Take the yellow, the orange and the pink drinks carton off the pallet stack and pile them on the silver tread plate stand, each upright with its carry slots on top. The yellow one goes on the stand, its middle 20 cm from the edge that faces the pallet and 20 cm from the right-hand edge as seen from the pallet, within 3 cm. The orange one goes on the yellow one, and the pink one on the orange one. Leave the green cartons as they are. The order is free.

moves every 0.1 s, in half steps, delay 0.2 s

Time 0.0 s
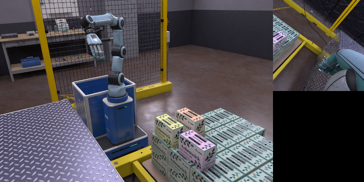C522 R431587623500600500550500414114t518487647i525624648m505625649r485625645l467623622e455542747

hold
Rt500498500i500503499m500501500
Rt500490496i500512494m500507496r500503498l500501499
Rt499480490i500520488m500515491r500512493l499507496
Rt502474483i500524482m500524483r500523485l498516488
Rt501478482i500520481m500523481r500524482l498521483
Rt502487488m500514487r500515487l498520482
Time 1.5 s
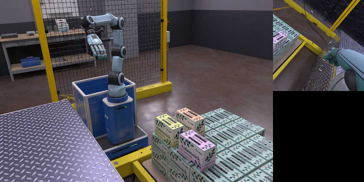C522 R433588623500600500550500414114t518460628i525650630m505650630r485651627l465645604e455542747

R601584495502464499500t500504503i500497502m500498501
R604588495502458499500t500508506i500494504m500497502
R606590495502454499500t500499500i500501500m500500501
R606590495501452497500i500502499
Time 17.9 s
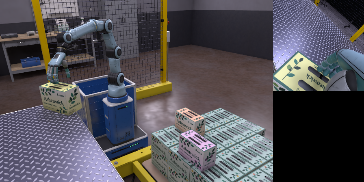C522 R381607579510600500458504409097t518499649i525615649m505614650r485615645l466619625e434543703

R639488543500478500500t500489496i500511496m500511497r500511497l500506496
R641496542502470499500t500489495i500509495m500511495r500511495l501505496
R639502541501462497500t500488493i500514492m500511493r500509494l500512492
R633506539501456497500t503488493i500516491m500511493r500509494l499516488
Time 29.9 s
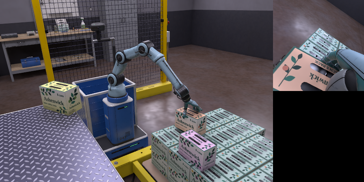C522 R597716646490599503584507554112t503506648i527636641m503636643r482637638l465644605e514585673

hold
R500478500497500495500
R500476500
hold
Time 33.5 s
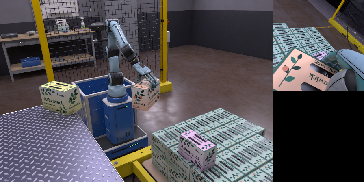C522 R507633617502599512582505443112t502506648i527635641m503636643r482637638l465644605e446542723

R392392462496560500500
R392392462496560500500
R392392462496560502500
R392394462495560503500
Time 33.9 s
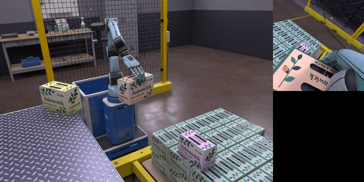C522 R490619611507599511558505419112t502506647i527635641m503636643r482637638l465644605e444542732

R389394461495560503500
R389396461495560503500
R389396461495560503500
R387396462495560503500
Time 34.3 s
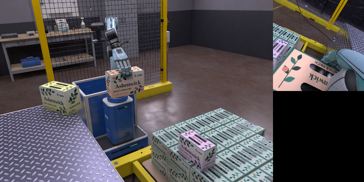C522 R473605605510599509529506404112t501506647i527635641m503636643r482637638l465644605e445541737

R387398462495560504500
R385400461495560504500
R384402459497558504500
R379404459495558504500
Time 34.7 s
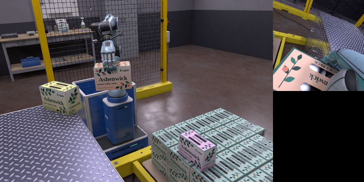C522 R458594601513599506500506400112t501506647i527635641m503636643r482637638l465644605e445541737

R373406456495558504500
R363408454496554506500
R354412452496550506500
R351422451496540506500
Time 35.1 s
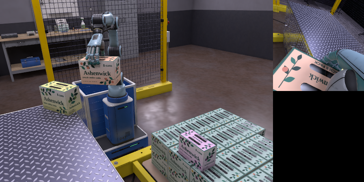C522 R437581593515599501465507407112t501506647i527635641m503636643r482637638l465644605e446539730

R351434451498530505500
R355452451498520505500
R355468451
R359484453
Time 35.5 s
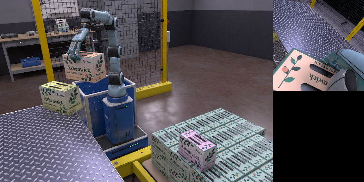C522 R413573586515599499448507415112t501506647i527635641m503636643r482637638l465644605e444539717

R364496455
R378500460
R394502466
R412500473
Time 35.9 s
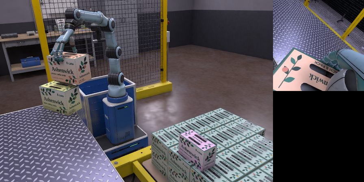C522 R392574578515599499446507416112t501506647i527635641m503636643r482637638l465644605e437541705

R430496478
R450492484
R466488489
R480484496
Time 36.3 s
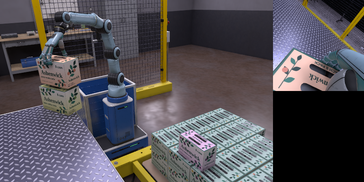C522 R380577574515599499446507416112t501506647i527635641m503636643r482637638l465644605e432543698

hold
hold
hold
hold
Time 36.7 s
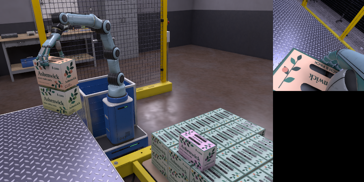C522 R377578573515599498446506416112t501506647i527635641m503636643r482637638l465644605e431543697

hold
hold
R500480504
hold
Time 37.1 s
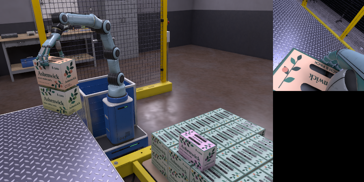C522 R377578573515599498446506416112t501506647i527635641m503636643r482637638l465644605e431543697

hold
R499484503499502507500
R499488503496502506500
R500492504494504505500
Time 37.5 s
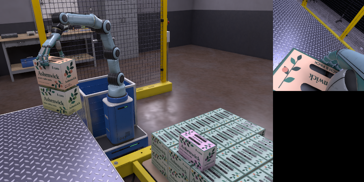C522 R377578573514599498446506416112t501506647i527635641m503636643r482637638l465644605e431543697

R500494504
R500496504494502505500
R499496503496502506500
R499496503
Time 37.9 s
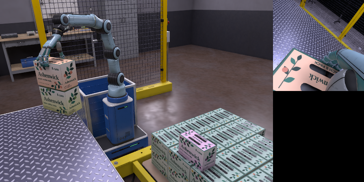C522 R377580573514599496445504417112t501506647i527635641m503636643r482637638l465644605e432543699

R499494503499500507500
R499498503
R499502503
R499506503
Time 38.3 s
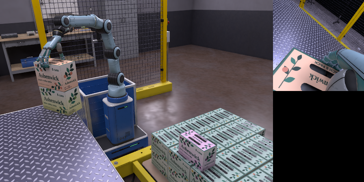C522 R377581574513599495444503417112t501506647i527635641m503636643r482637638l465644605e433543700

R499510503
R499516503
R499480503499500503500
hold
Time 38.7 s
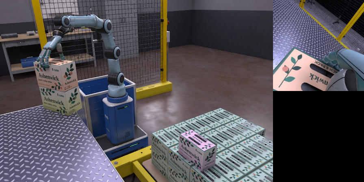C522 R377581574512599495444503417112t501506647i527635641m504636643r483637638l465644605e433543700

hold
hold
hold
R499482503
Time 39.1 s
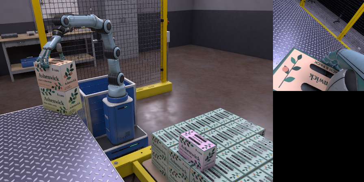C522 R377581574513599496444504417112t501506647i527635641m504636643r483637638l465644605e432543699

R501500502497500504500t509528501i499493502m500490502r501490503
Rt503508501i500498501m500497501r500497501l500500499
Rt499500500i500501500m500501500r500501500
Rt499500499i500501499m500501499r500501499l500501499
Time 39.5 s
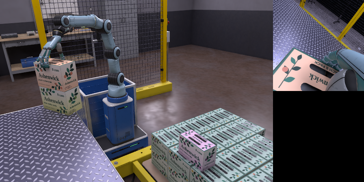C522 R377581574513599495445503417113t502505647i527635641m504636643r483637638l465644605e432543699

R501502502499502503500t499500499i500501499r500501499l499503496
Rt498499499m500501499l499504495
Rt501493499i500503497m500503497r500503497l498505494
R500508500t504481495i499507494m500507493r501504496
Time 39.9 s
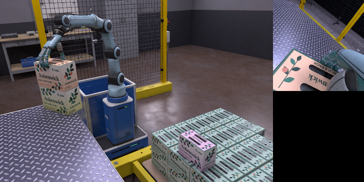C522 R377580574512599494444502417114t501504646i528637640m504638642r483639637l465644605e433542700

Rt509470490i498510491m501509491r502509492
Rt511470486i498511491m501509491r502508493l499504495
Rt508479489i499507495m501505495r501506495l499502497
R501506497t508488492i499502499
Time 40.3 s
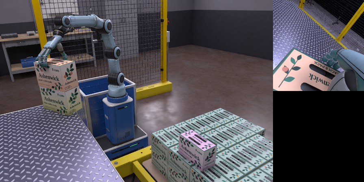C522 R377581574511599494444502417114t509476638i526647631m504647633r485647629l463648600e433542700

Rt510489494
Rt512492495
R500502500
Rt504498497
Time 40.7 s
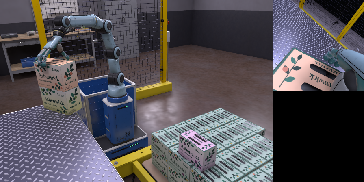C522 R377582573511599495444502417114t514464632i525649630m505649631r485649627l463649598e433542700

hold
Rl501499501
R500494500l501499502
R500478500l501498503
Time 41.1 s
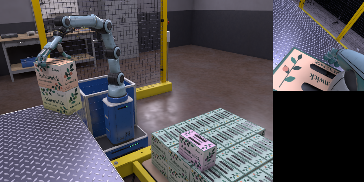C522 R377582573511599495444502417114t518462629i525649630m505649631r485649627l463649598e433542700

R503462501l501498503
R507448501l501498503
R523440498l501498503
R557440495
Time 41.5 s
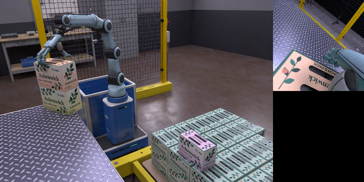C522 R378577573511599495444502417114t518462629i525649630m505649631r485649627l464647602e433542699

R593448492
R623462489500496500500
R637474486500492500500
R644488486500486500500
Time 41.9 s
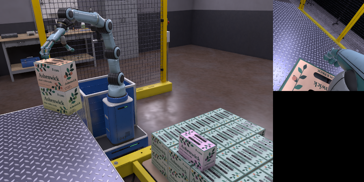C522 R390569572511599495444502417114t518462629i525649630m505649631r485649627l465644605e436542700

R645500485502478499500
R646512487502468499500
R642518487502460499500
R631524487500454500500
